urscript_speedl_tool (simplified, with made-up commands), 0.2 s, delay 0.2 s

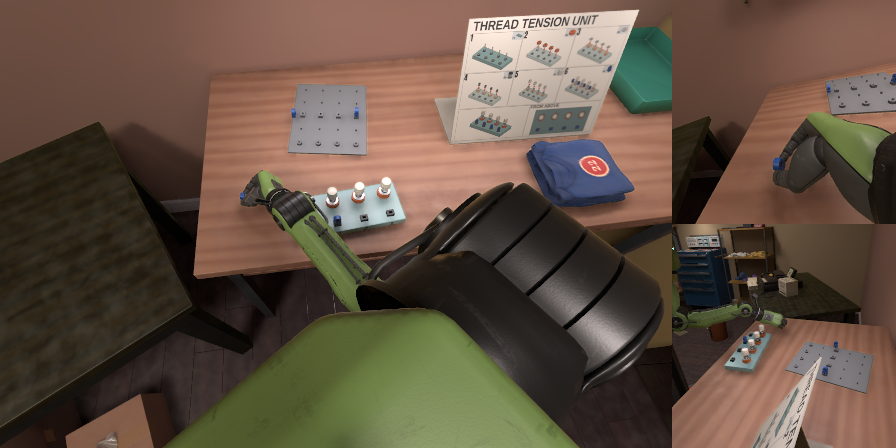R -225 651 424, -72 69 6, 8 -1 100, 6, tips 15 32 124, 16 62 125, 7 44 67, -10 42 60. Base. Head -40 62. Camera 680, 0 88 47, 100 0 0

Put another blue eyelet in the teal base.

speedl(in_tool([-0.011, 0.003, 0.009, 0.09, -0.02, 0.27]), a=5)
rq_move(255)
set_thumb([0.000, 0.000, 0.000])
set_index([0.000, 0.000, 0.000])
set_middle([0.000, 0.000, 0.000])
set_ring([0.000, 0.000, 0.000])
set_base([0.000, 0.000, 0.00])
set_head([0.00, 0.00])
